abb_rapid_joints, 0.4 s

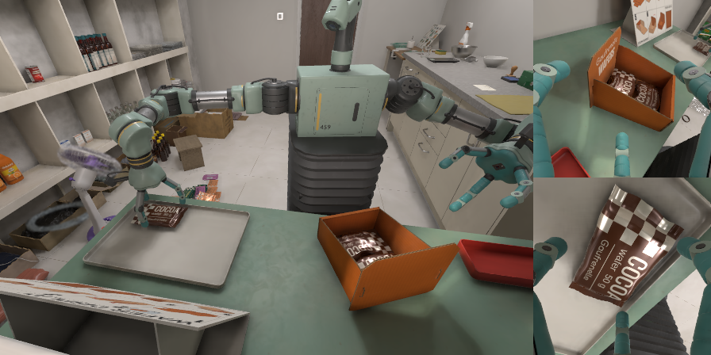R joints 92 89 -90 99 -127 113 -20, 356 -566 46, 0 0 -100, -99 13 0, 125, tips 0 -70 146, 61 35 147, -60 35 147. L joints 44 64 -26 122 -93 57 -82, 487 185 205, 46 -82 -34, -55 -56 62, 119, tips 0 68 147, 59 -34 147, -58 -34 147. Torso joints 266. Base. Camera 910 -205 527, -82 -5 -56, -4 100 -3
T_ROB_R: MoveAbsJ [92.2,89.3,-90.0,98.8,-126.7,112.8,-20.2], vmax, fine, tool0;
T_ROB_R: g_MoveTo 124.5;
T_ROB_R: Set_thumb [0.0,-70.5,146.4];
T_ROB_R: Set_index [61.0,35.2,146.6];
T_ROB_R: Set_middle [-60.4,35.2,146.8];
T_ROB_L: MoveAbsJ [43.7,63.7,-26.3,121.9,-92.8,56.8,-81.6], vmax, fine, tool0;
T_ROB_L: g_MoveTo 119.5;
T_ROB_L: Set_thumb [0.0,67.7,146.8];
T_ROB_L: Set_index [59.0,-33.9,146.8];
T_ROB_L: Set_middle [-58.5,-33.7,146.7];
Set_torso [266.5];
Set_base [0.0,0.0,0.0];

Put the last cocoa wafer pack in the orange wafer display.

T_ROB_R: MoveAbsJ [89.5,88.8,-91.4,97.9,-124.3,106.7,-17.5], vmax, fine, tool0;
T_ROB_R: g_MoveTo 124.9;
T_ROB_R: Set_thumb [0.0,-69.9,146.6];
T_ROB_R: Set_index [61.3,35.2,146.6];
T_ROB_R: Set_middle [-60.4,35.1,146.8];
T_ROB_L: MoveAbsJ [43.7,63.6,-26.4,121.9,-92.9,56.8,-81.6], vmax, fine, tool0;
T_ROB_L: g_MoveTo 119.2;
T_ROB_L: Set_thumb [0.0,68.0,146.2];
T_ROB_L: Set_index [58.5,-33.7,146.6];
T_ROB_L: Set_middle [-58.0,-33.8,147.2];
Set_base [0.0,0.1,0.0];
